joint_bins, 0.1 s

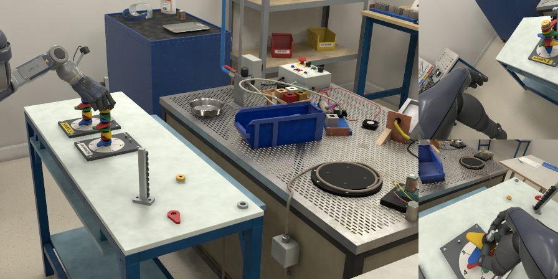R joints -23 58 64 71 -88 -78 98, 546 -435 148, 33 -24 -91, -59 -81 0, 11, tips 18 28 107, 18 64 108, 6 44 68, -10 41 60, -22 40 54. L joints 7 105 -81 89 -112 94 -100, 492 -50 342, 0 0 -100, -100 0 0, 96, tips 15 12 123, 21 -106 124, 4 -106 125, -13 -107 122, -28 -104 102. Torso joints 649. Base. Camera -1335 -691 886, 91 -5 -41, -5 -100 2

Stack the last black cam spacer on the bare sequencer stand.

128 128 128 128 128 128 128 0 128 128 128 128 128 128 128 128 128 128 128 128 128 128 128 128 128 128 128 128 128 128 255 128 128 128 128 128 128 128 128 128 128 128 128 128 128 128 128 128 128 128
